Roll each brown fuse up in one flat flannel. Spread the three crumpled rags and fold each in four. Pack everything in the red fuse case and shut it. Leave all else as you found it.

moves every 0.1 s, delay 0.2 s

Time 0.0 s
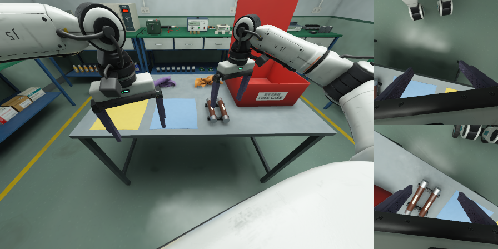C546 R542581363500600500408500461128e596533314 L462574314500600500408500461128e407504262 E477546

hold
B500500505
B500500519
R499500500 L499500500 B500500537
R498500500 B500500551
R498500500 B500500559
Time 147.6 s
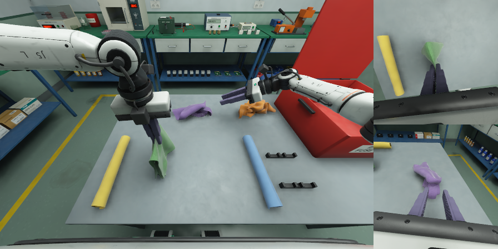C548 R543595379423557529535500594039e602542287 L474583308507600500600493503003e398508287 E500548

hold
hold
hold
hold
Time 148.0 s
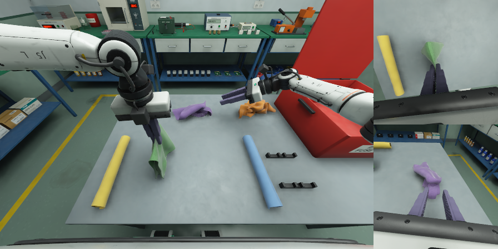C548 R543595379423557529535500594039e602542287 L474583308507600500600493503003e398508287 E500548

hold
hold
hold
hold
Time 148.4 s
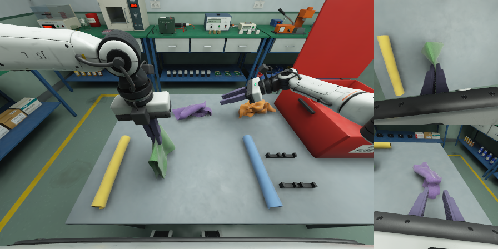C548 R543595379423557529535500594039e602542287 L474584308507600500600493503003e398508287 E500548

hold
hold
hold
hold
hold
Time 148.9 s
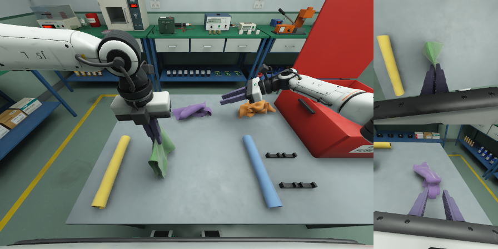C548 R543595379423557529535500594039e602542287 L474584308507600500600493503003e398508287 E500548

L498505500500500498500
L496509500500500496500
L494511500500500495500
L493512500500500495500
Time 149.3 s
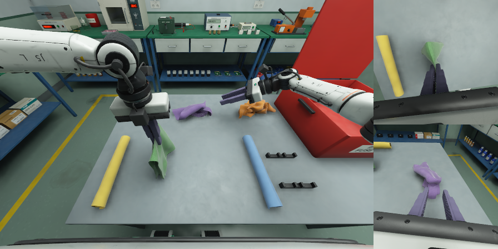C548 R543595379423557529535500594039e602542287 L473586308510600500599490503003e395510286 E500548

L492511500500500494500
L490510500500500494500
L487510500500500494500
L485510500500500493500
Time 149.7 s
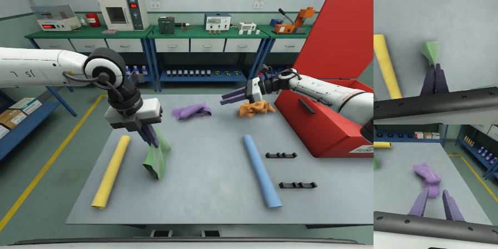C548 R543595379423557529535500594039e602542287 L469590308518598500598482503003e387515282 E500548

L484510500500500493500
L484511500500500493500
L485512500500500493500
L484513500500500492500
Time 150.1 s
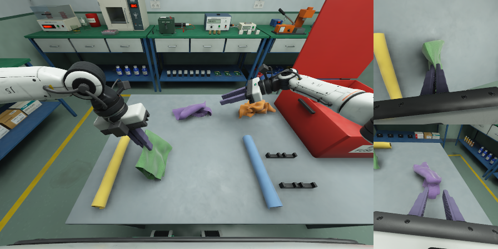C548 R543595379423557529535500594039e602542287 L462595308528596500596472503003e378521273 E500548

L483514500500500492500
L483514500500500492500
L484514500500500493500
L485515500500500493500
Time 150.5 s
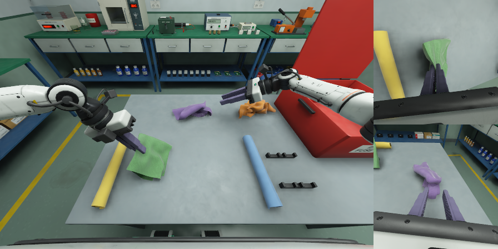C548 R543595379423557529535500594039e602542287 L455601308540592500592460503003e370528263 E500548

L486515500500500493500
L486516500500500494500
L487516500500500494500
L488516500500500494500
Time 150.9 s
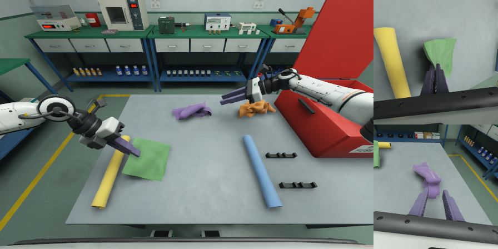C548 R543595379423557529535500594039e602542287 L449608308549587500587451503003e366532255 E500548

L488516500500500494500
L489515500500500495500
L491512500500500496500
L493509499500500497500
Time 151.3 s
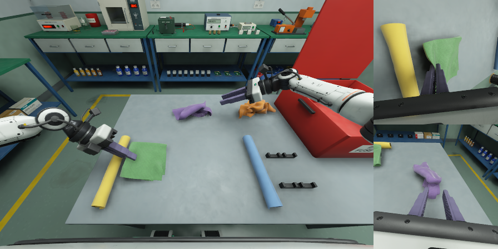C548 R543595379423557529535500594039e602542287 L443615308556583500583444503003e364535251 E500548

L496505500
hold
hold
L500500500
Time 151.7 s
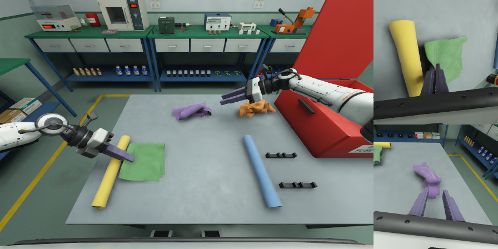C548 R543595379423557529535500594039e602542287 L441617308558581500581442503003e364536250 E500548

hold
L500500500500500500510
L502499500500500500509
L503498500500500500518
L504497500
L504496500500500499510
L501495500
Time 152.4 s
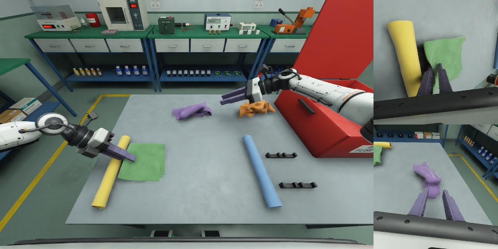C548 R543595379423557529535500594039e602542287 L442617308558581500581442503012e364536250 E500548

L497493500500500500500
L493488500
L489485500
L487483500
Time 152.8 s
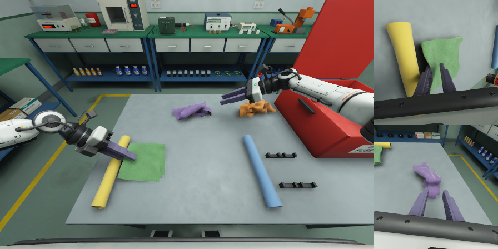C548 R543595379423557529535500594039e602542287 L441613308559581500581441503022e363535248 E500548

L486483500
L488483500
L491483501
L495484501500501500500
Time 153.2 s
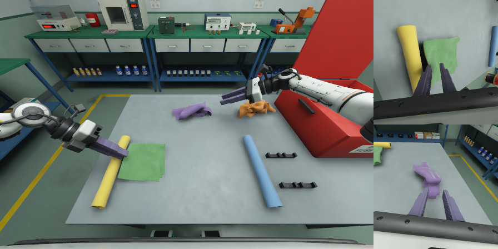C548 R543595379423557529535500594039e602542287 L436605308559581500581441503022e362534244 E500548

L498485503502503500500
L500486507504506499500
L500486510506509498500
Re500501500 L501486514509512498500e503495510
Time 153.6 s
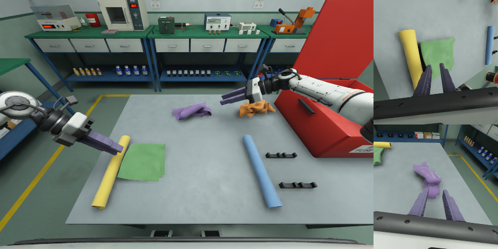C548 R543595379423557529535500594039e602542287 L434599310559581500581441497022e362533243 E500548

L501486517511514497500
L501488519511514497500
L502491519511514497500
L502495520511513497500
